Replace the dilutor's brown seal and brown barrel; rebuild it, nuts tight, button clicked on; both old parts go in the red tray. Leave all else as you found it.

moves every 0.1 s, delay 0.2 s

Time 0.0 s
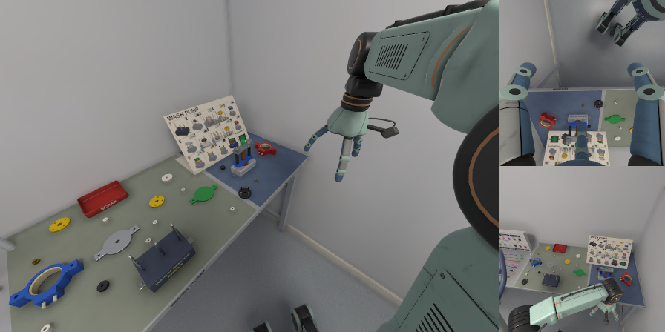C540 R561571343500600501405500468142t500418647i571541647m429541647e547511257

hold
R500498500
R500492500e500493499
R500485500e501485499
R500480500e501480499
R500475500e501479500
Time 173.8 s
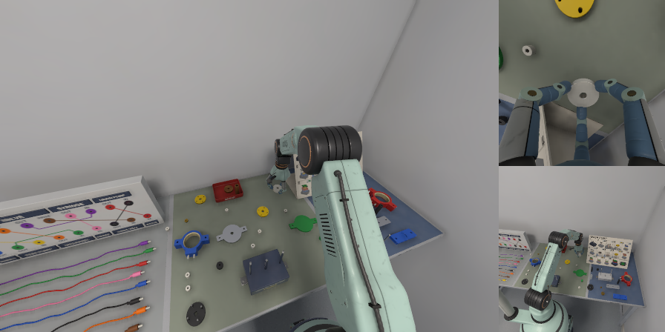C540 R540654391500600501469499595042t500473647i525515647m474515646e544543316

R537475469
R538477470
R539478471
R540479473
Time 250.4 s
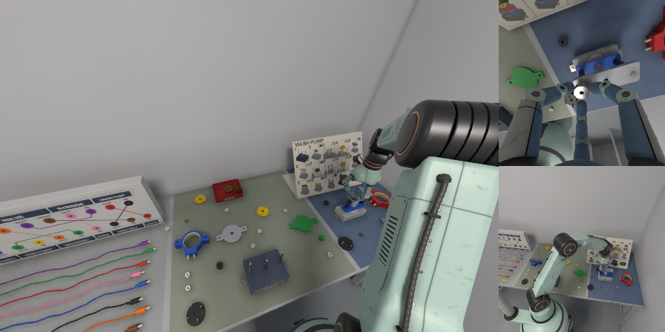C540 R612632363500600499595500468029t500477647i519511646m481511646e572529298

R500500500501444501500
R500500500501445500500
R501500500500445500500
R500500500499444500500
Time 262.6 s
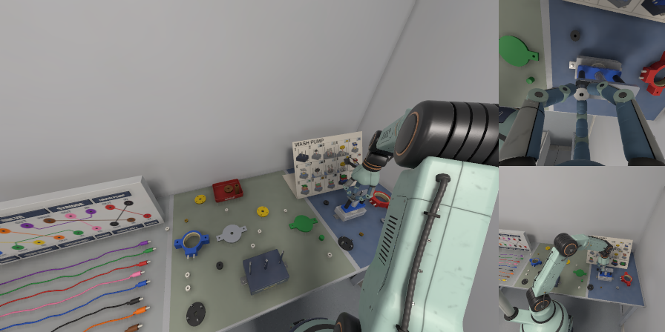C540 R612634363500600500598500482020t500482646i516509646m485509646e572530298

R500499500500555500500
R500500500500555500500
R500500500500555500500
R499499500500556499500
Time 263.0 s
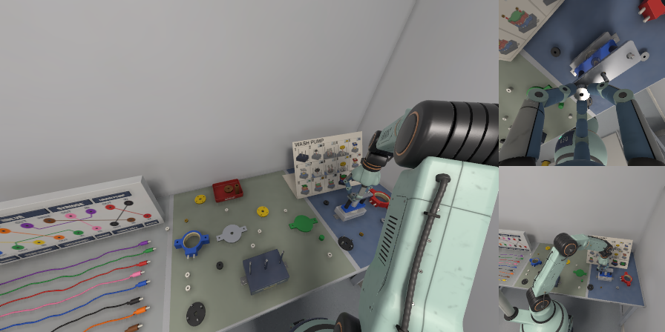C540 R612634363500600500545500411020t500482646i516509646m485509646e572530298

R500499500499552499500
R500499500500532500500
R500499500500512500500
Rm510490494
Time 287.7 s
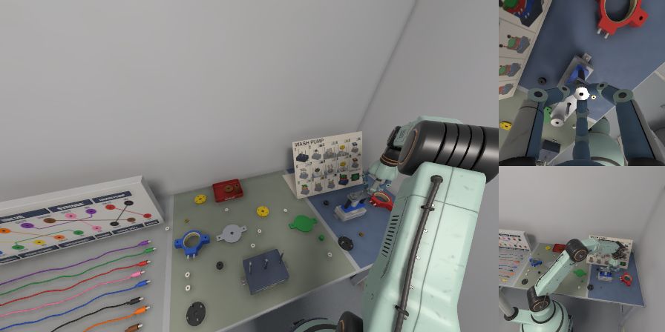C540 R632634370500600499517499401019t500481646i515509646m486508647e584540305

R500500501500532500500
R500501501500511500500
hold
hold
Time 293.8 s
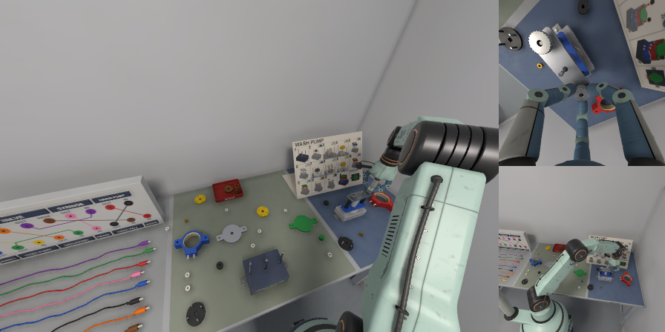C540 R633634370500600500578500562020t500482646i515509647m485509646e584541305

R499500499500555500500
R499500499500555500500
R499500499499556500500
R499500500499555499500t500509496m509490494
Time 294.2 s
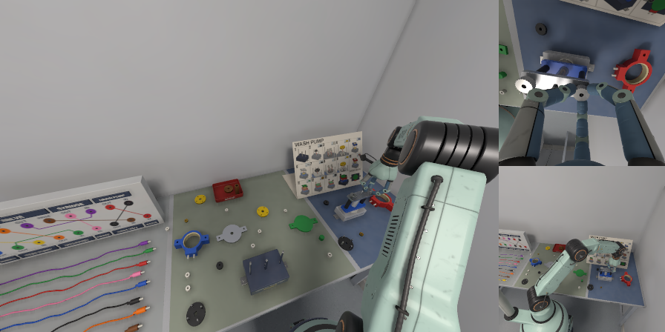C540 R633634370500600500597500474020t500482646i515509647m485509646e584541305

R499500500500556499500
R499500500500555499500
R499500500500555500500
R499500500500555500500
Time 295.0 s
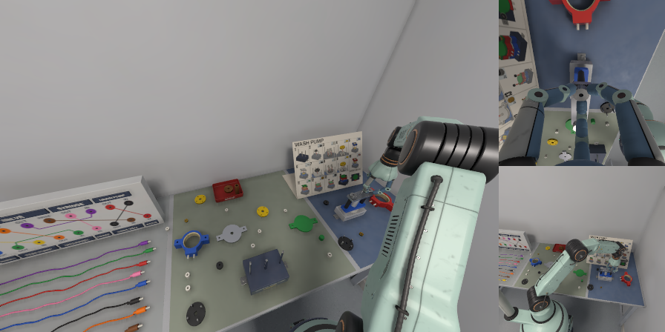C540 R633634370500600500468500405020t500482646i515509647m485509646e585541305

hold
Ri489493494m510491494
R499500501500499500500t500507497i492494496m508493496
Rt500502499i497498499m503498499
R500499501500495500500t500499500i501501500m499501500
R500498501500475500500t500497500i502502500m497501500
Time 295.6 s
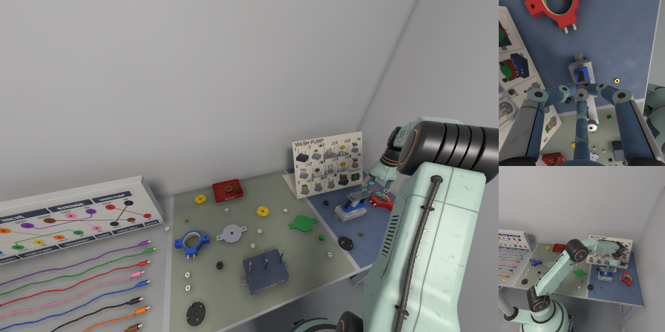C540 R633634370500600499458500409020t500482646i515509647m484509646e584541305

R500498500500455501500t500497500i502502500m497501500
R500497500500446501500
R500498500500444501500i502501500m498501500
R500498500500444500500i502500500m499501500
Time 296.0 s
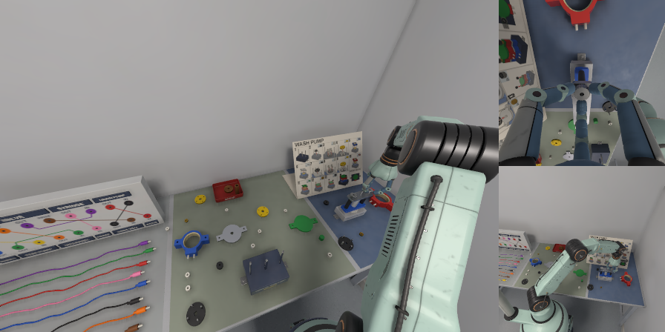C540 R633633370500600499491499400025t500479646i517511647m482510646e585541305

R500499500500444500500
R500500500500444501500t500499500
R500500500500444501500
R500500500500445501500
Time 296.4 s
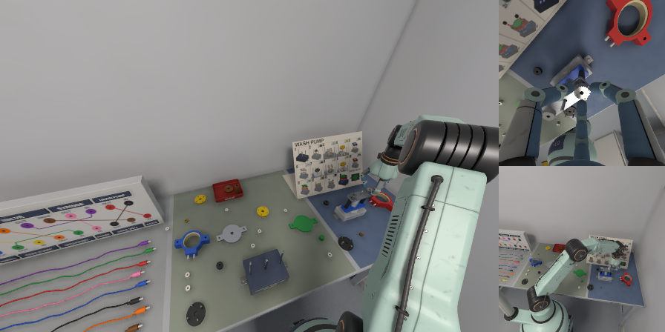C540 R633632370501600499576499435029t500478646i519512647m481511647e584540305

R500500500500444501500
R500500500500444501500
R500500500500444501500
R500500500500443500500
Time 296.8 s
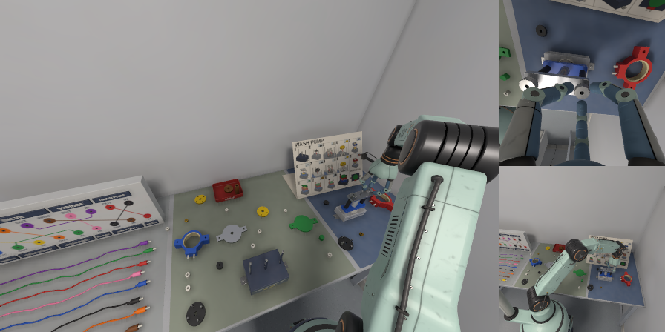C540 R633632370500600500599500512029t500477646i519511647m481511647e584540305

R500500500500444500500
R500500500500444501500
R500500500500443501500
R500500500500444501500
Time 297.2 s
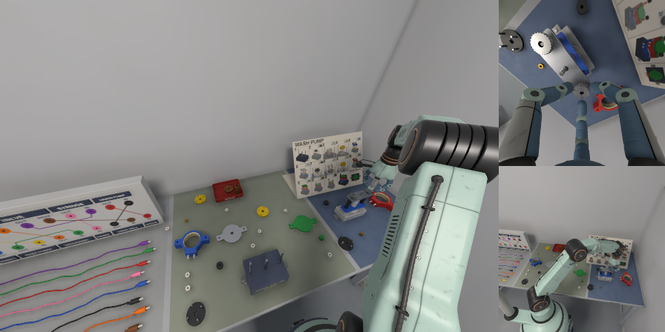C540 R633632370500600500558500582029t500477646i519511647m481511647e584540305

R500500500500445500500
R500500500500444500500
R500500500500444500500
R500500500500444501500
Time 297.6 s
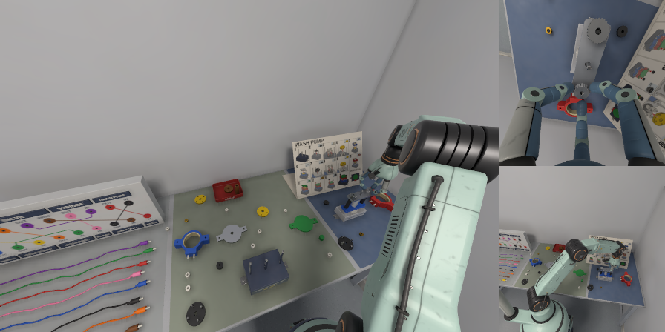C540 R633633370500600500488500599029t500477646i519511647m481511647e584540305

R500500500500444501500
R500500500500444500500
R500500500500444500500
R500501500500444500500
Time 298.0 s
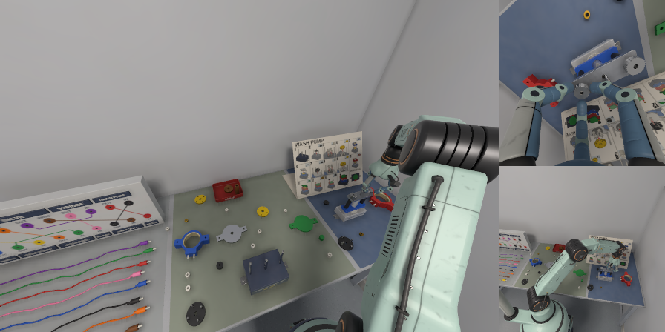C540 R633633370500600500413500549029t500477646i519511647m481511647e584540305

R500502500500444500500
R500503500500444501500
R500503500500448501500
R500501500500468500500
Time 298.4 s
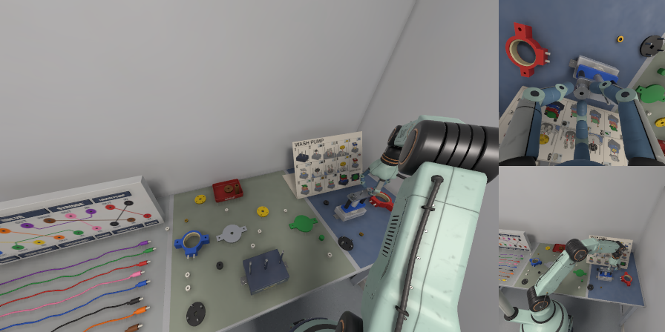C540 R633633370500600500406500467029t500477646i519511647m481511647e585541305

R500500500500488500500
R500500500500498500500
hold
Rt500504500i495497499m504498500
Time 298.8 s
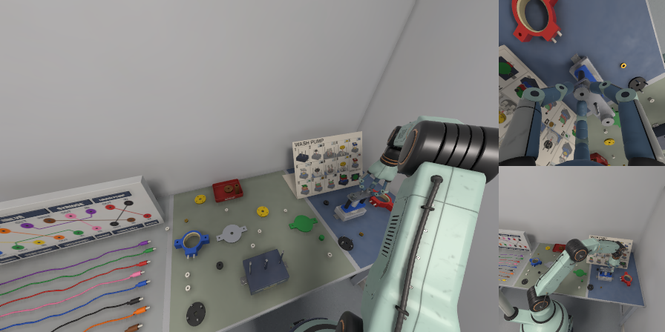C540 R633634370500600500426500433029t500477646i519511647m481511647e585541305

hold
R500500500500501500500t500504500m504498500
R500500500500503500500i500499500m505497500
R500500500500509500500i497498498m503498498
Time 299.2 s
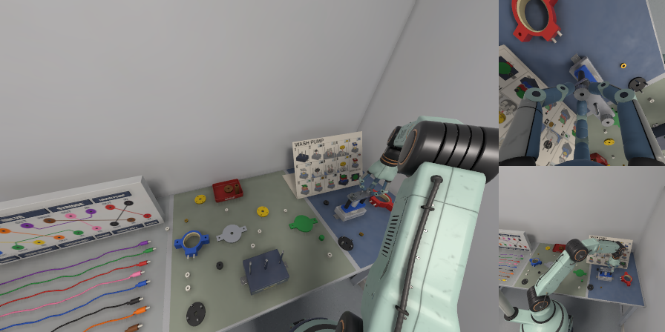C540 R633634370500600500425500434023t500480646i516510647m483510647e585541305

R500500500500527499500t500505498i492495496m507496496
R500500500500545499500t500507497i489495495m508495495
R500500500500553500500
R500500500500555500500t500508496i489495495m509493495
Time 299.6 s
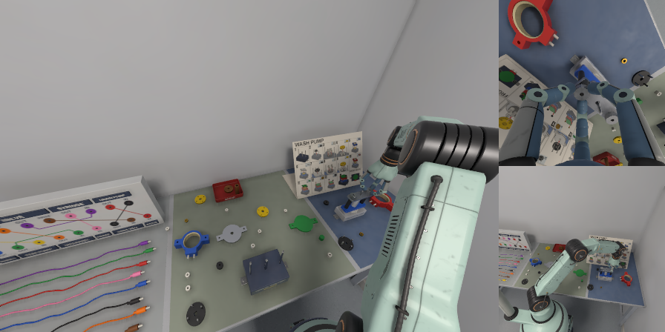C540 R633634370501600500409500458021t500481646i516508646m485509646e584541305

R500500500500556499500t500509496i488495494m510493494
R500500500500556499500i487495494m511492494
R500499500500557500500
R500499500500555500500
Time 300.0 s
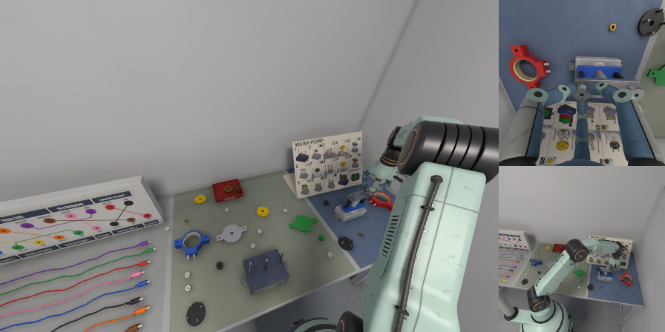C540 R633634370500600500404501527020t500481646i516508646m485509646e584541305

R500500500500556499500
R500499500500556499500
R500499500500555500500
R500500500500555500500
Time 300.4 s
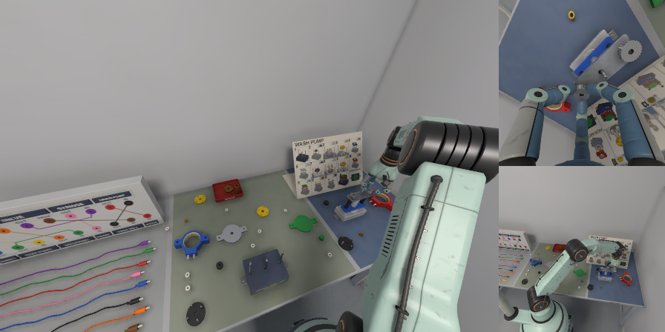C540 R633634370501600500466501594020t500481646i515508646m485509646e584541305

R500500499500555499500
R500499499500556499500
R500499500500555500500
R500500500500555500500
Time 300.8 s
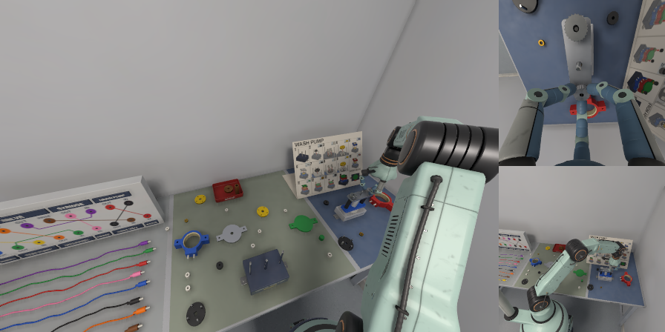C540 R633634370500600500537500593020t500481646i515508646m485509646e584541305

R500500499500556499500
R500499499500556499500
R500499500500556499500
R500500500500556499500
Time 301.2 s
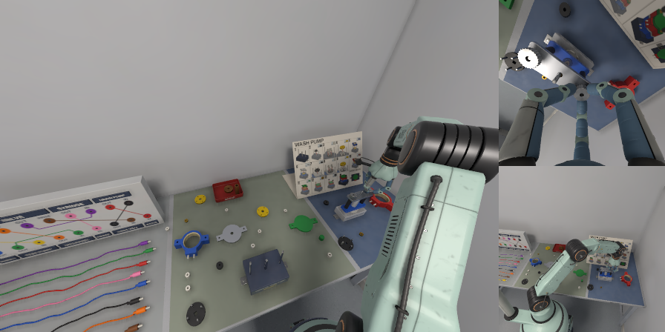C540 R633634370500600499597500526020t500482646i515509646m485509646e585541305

R500500499500556500500
R500499499500556500500
R500499500500556499500
R499500500500554499500i487496494m511492494
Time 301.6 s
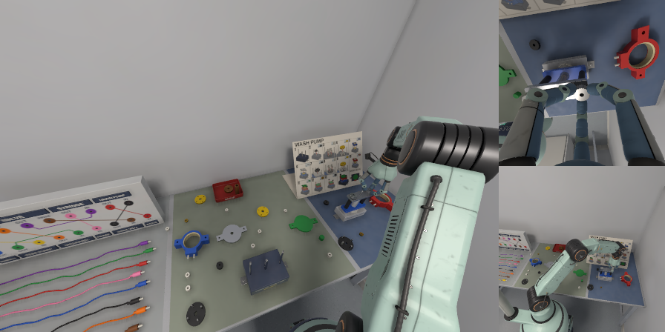C540 R633634370500600499589500455020t500481646i515508646m485509646e585541305

R499500500500555499500
R500499500500556499500
R500499500500556499500
R500500500500552500500
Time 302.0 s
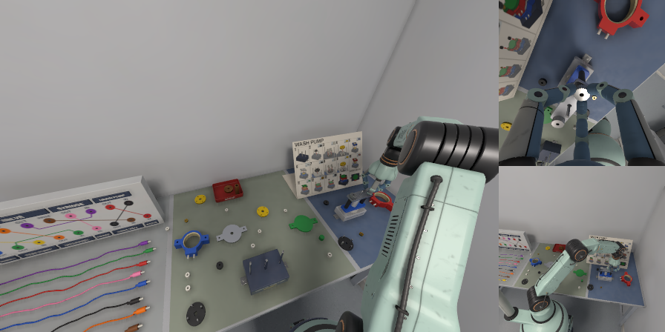C540 R633634370500600500527499404020t500481646i515509646m485509646e585541305

R500500500500533500500
hold
R499499500500502500500t500507497i489497496m509493495
Rt500505498i491498497m507494496
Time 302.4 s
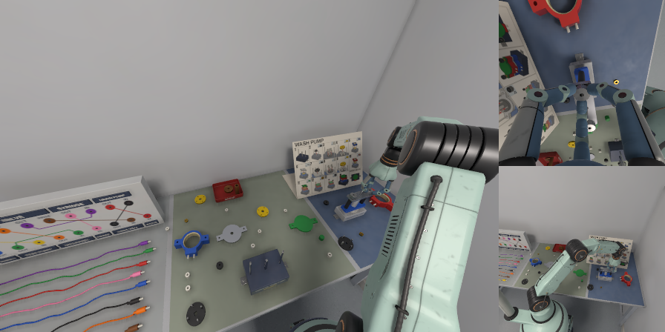C540 R633634370500600499458500409020t500481646i515509646m484509646e585541305

hold
Rt500505498i493498497m506495497
Rt500502499i497499499m502498499
R500500500500495500500t500499500i501500500m499501500
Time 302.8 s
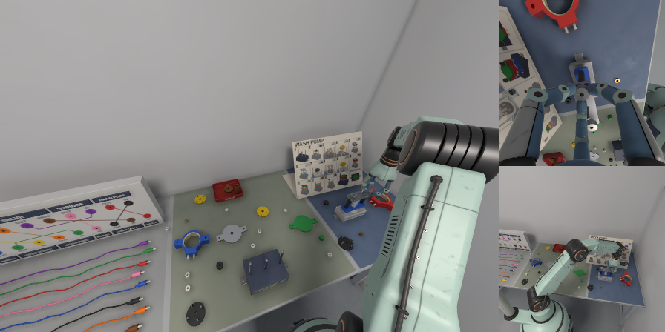C540 R633634370500600499457500410021t500481646i515509647m484508646e585541305

R500498500500476500500t500497500i503502500m497502500
R500497500500456500500
R500497500500446500500
R500498500500444501500i502501500m499501500
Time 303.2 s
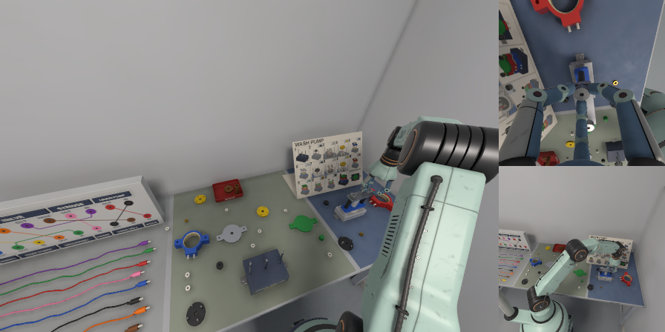C540 R633634370500600499472499404024t500479646i517510647m482509647e585541305

R500499500500444501500m499501500
R500500500500443501500
R500500500500444501500t500499500i501500500
R500500500500444501500
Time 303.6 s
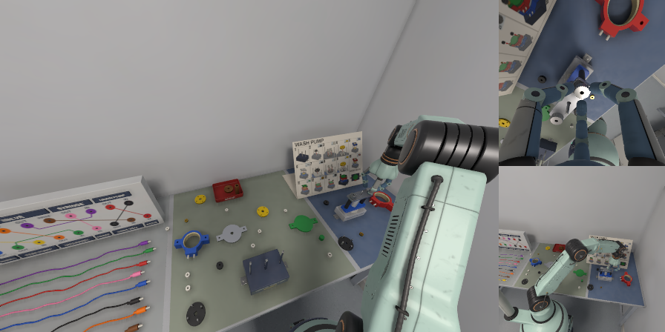C540 R633633370500600500551499414028t500478646i519511647m481511647e584540305

R500500500500445500500
R500500500500444500500
R500500500500444501500
R500500500500444501500
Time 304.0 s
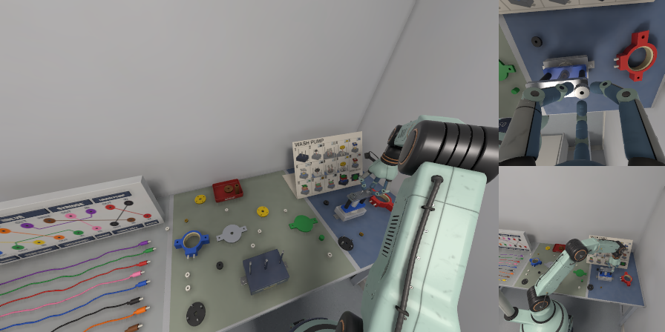C540 R633633370500600499598499480030t500477646i520512647m480511647e584540305

R500500500500444501500
R500500500500443501500
R500500500500444500500
R500500500500445500500
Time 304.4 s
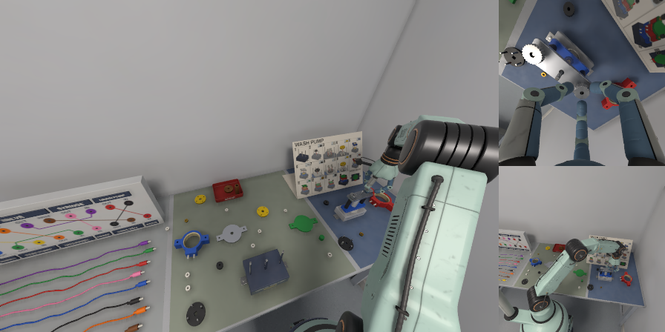C540 R632633370500600500573500568030t500477646i520511647m480511647e584540305

R500500500500445501500
R500500500500445501500
R500500500500444500500
R500500500500444500500
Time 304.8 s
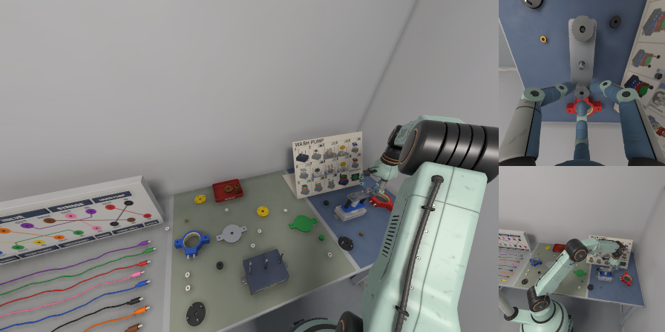C540 R633633370500600500499500600030t500477646i520511647m480511647e584540305

R500500500500445500500
R500500500500444501500
R500500500499445501500
R500500500500445500500
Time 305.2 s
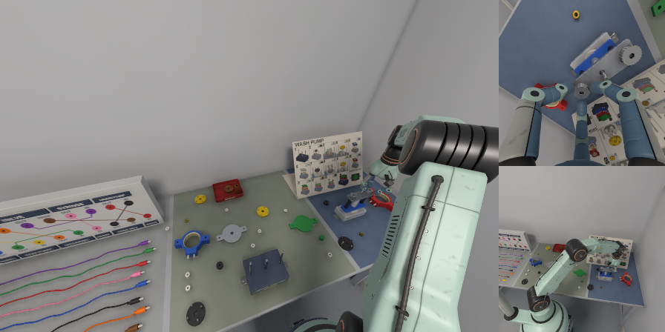C540 R633633370500600500432500573030t500477646i520511647m480511647e584540305

R500501500500445500500
R500502499500444500500
R500503500500444501500
R500503500500449501500
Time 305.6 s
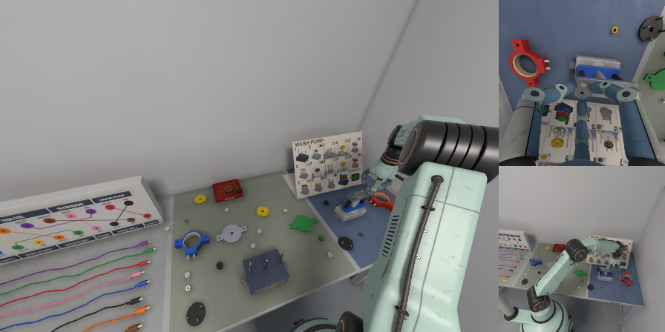C540 R633633370500600499401500488030t500477646i520511647m480511647e584540305

R500502500500467500500
R500500500500488500500
hold
hold
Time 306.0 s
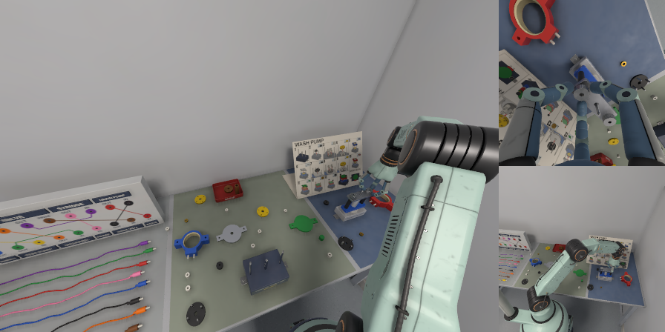C540 R633634370500600499425500434030t500477646i520511647m480511647e584541305

R500501500500501500500t500504500i496497500m504498500
R500500500500502500500
R500500500500503500500t500504500i495497500m504498500
R500500500500508500500t500504500i495498500m505497500
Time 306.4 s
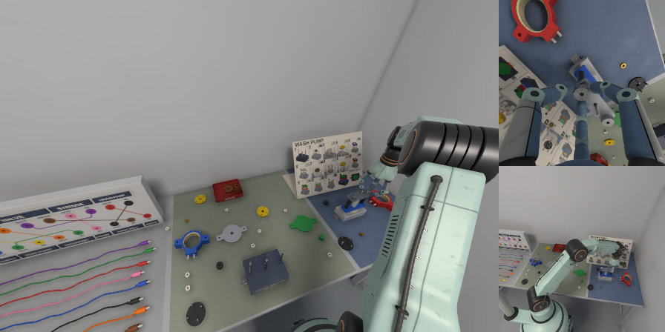C540 R633634370500600499425500434027t500479646i518510647m482510647e585541305

R500500500500527500500t500501500i497499499m502499499
R500500500500545499500t500504498i493496496m507496496
R500501500500553499500t500508496i489494493m511493493
R500500500500555499500t500509495i487493493m512491493
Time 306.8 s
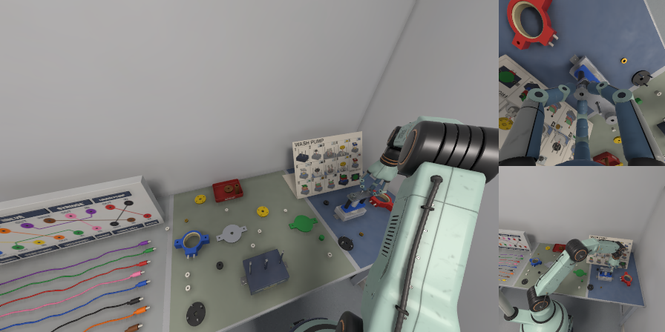C540 R633634370500600499413500450022t500481647i516509648m484510647e585541305

R501500500500556500500t500509496i488494494m511492494
R500499500500556500500
R500499499500555499500
R500500499500556499500
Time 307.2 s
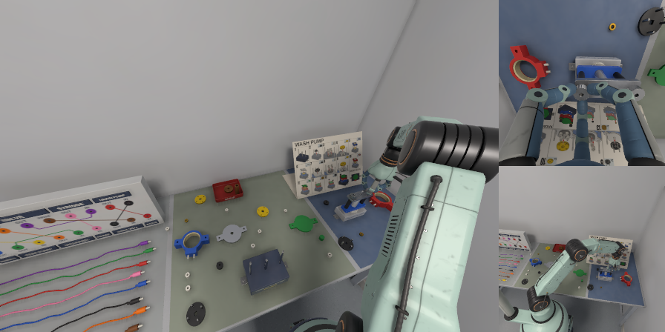C540 R633634370500600500407500538020t500482646i515508646m485510646e585541305

R500499500500556500500
R500499499500556500500
R500500499500555499500
R500499499500555499500
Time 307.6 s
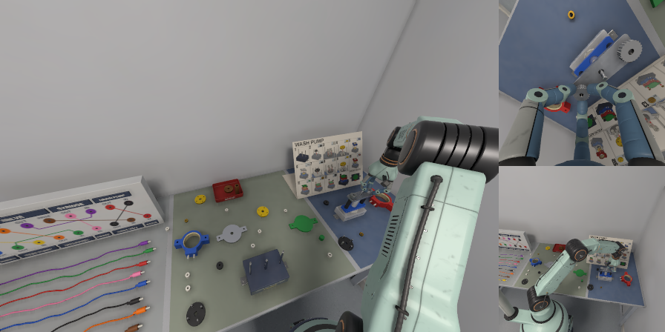C540 R633634370500600500457500590020t500482646i515509646m485510646e585541305

R500499499500556500500m510491494
R500500499500556500500
R500500499500555499500
R500499499500555499500
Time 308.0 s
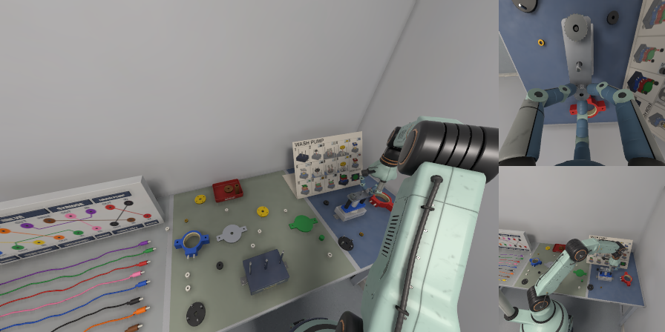C540 R633634370500600500537500593020t500482646i515509646m485510646e585541305

R499499499500556500500
R499500500500556500500
R499500500500556500500
R499499500500555499500
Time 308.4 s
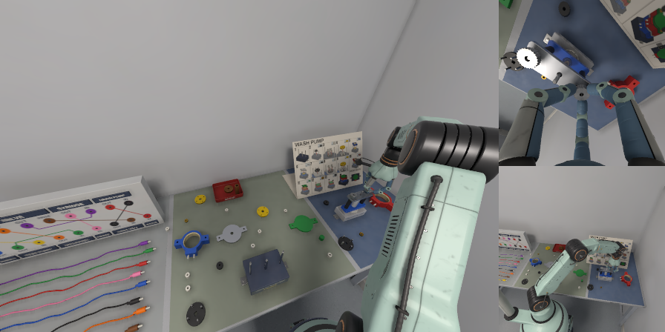C540 R633634370500600500597500525020t500482646i515509646m485510646e585541305

R500499500500556499500
R499500500500555499500
R499500500500556500500
R499499500500556500500
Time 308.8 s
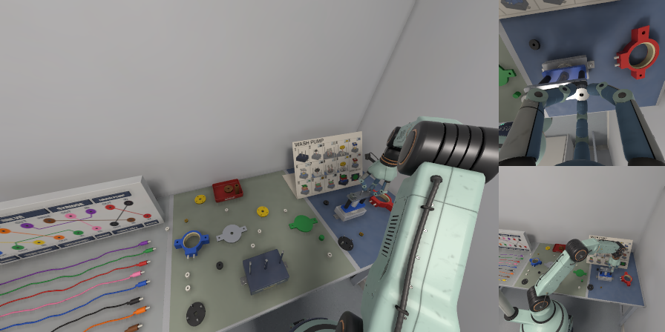C540 R633634370500600499584499446020t500482646i515509646m485509646e585541305

R500499500500555499500
R500500500500555499500
R500500500500556499500
R500499500500551499500
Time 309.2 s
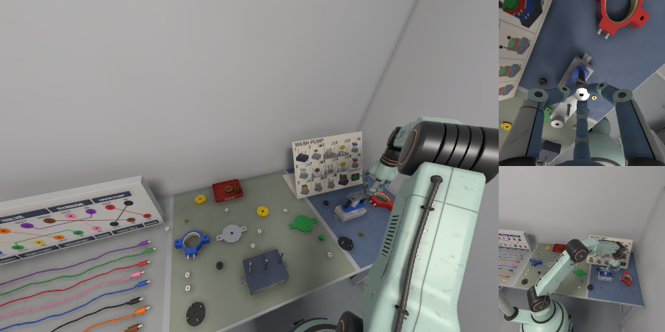C540 R633634370500600499527499404020t500482646i515509646m485509646e584541305

R500499500500532500500
R500500500500513500500i489493494m510490494
hold
hold
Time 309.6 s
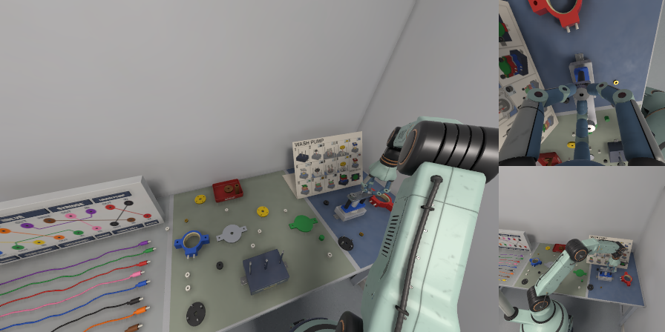C540 R633634370500600500460500409020t500482646i515509646m485509646e585541305

R500499501500499500500t500506497i492495496m508493496
R500499500500495500500t500502499i497498499m503498499
R500498500500475500500t500499500i501501500m499501500
R500497501500454501500t500497500i503501500m497502500
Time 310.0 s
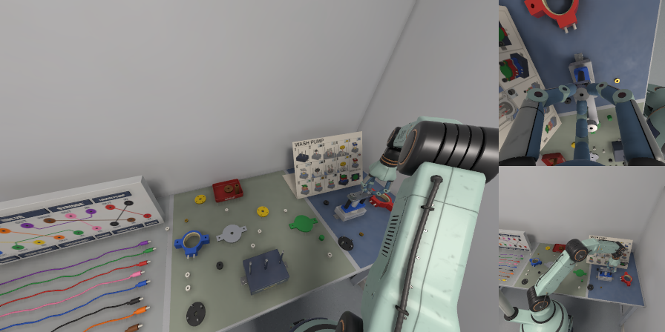C540 R633634370500600499458500409020t500482646i515509646m484509646e585541305

R500497501500445501500
R500498500500443500500
R500499499500442500500i502501500
R500499500500443501500m499501500
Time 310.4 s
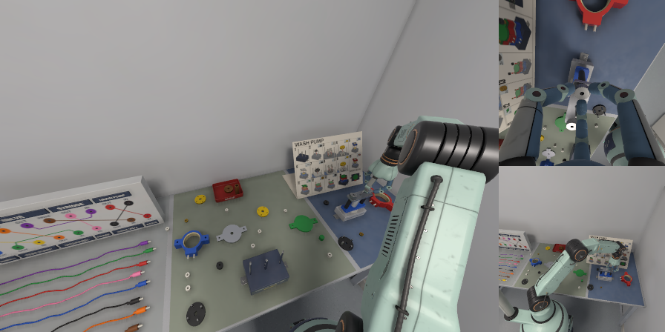C540 R633633370500600499514499401026t500479646i518510647m482510646e585541305

R500500500500442501500t500499500
R500500500500443501500i501501500
R500500500500442501500t500499501
R500500500500442501500
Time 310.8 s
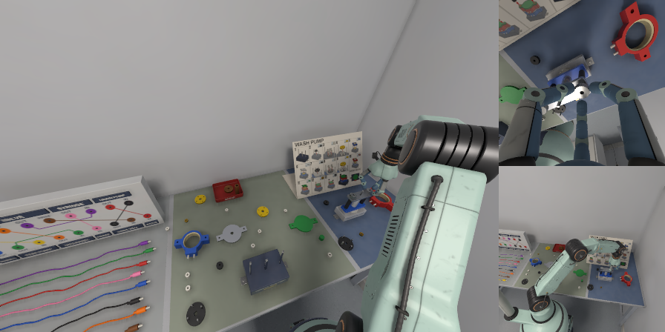C540 R633633370500600500589499455029t500478646i519511647m481511646e584540305

R500501500500442501500
R500500500500443500500
R500500500500442500500
R500500500500443501500
